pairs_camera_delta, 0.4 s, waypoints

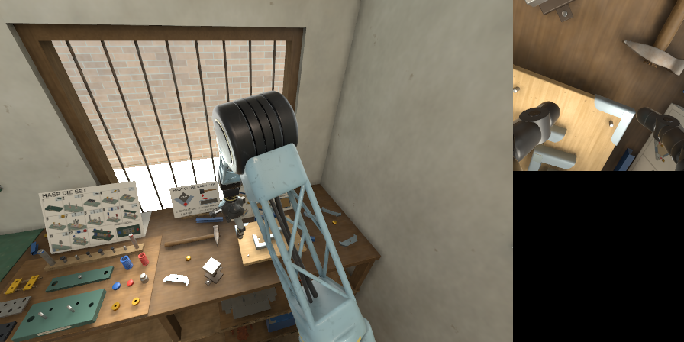R -106 261 926, 0 83 55, -56 -46 69, 88, tips 0 -57 176, 30 125 157, 0 55 178, -30 124 157. Base. Head -12 33. Camera 870, 0 -83 -55

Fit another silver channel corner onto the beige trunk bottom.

position x=+23 y=-1 z=-10 rotation rx=-0.4 ry=-27.9 rz=-18.3 grip=+1 thumb thumb_x=+0 thumb_y=+0 thumb_z=+0 index index_x=+0 index_y=-1 index_z=+0 middle middle_x=+0 middle_y=+0 middle_z=+0 ring ring_x=+0 ring_y=+1 ring_z=-1 | base forward=+0 left=+0 turn_left=+0.1
